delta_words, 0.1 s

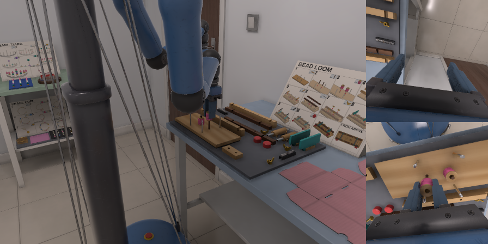R 99 418 1066, 0 100 0, -50 0 87, 26. L 87 330 1429, 0 100 0, -51 0 86, 94. Base. Camera 515, -1 39 92, 100 2 0

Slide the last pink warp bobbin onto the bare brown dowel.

R down 5 tipaway 0 close 25 L right 0 B500500500
